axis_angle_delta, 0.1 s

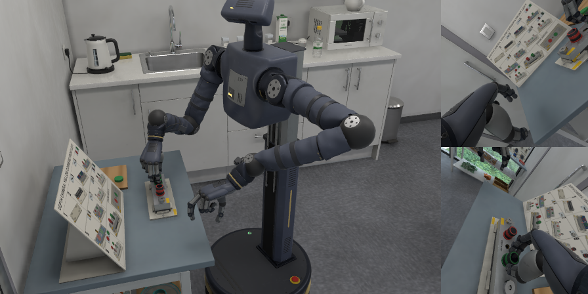R 458 -31 78, 0 0 -100, 64 77 0, 22, tips 15 28 124, 24 65 125, 5 65 125, -10 43 56, -22 42 51. L 439 329 122, 34 10 -94, -89 36 -29, 66, tips 15 -6 125, 24 -87 125, 7 -87 125, -10 -40 66, -21 -39 59. Base. Camera 873 1213 897, -43 -77 -48, -87 50 -2

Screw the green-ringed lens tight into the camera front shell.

right position: -0.1 0.1 0.0; rotation: 0.00 -0.01 1.00 1.6; gripper: 2.3; thumb: 0.0 -0.2 0.0; index: 0.0 0.2 0.0; middle: 0.0 0.2 0.0; ring: 0.0 0.0 0.0; little: 0.1 -0.1 0.0
left position: 0.0 0.1 0.0; gripper: 6.6; thumb: 0.0 0.0 0.0; index: 0.0 0.1 0.0; middle: 0.0 0.0 0.0; ring: 0.0 0.0 0.0; little: 0.0 0.0 0.0
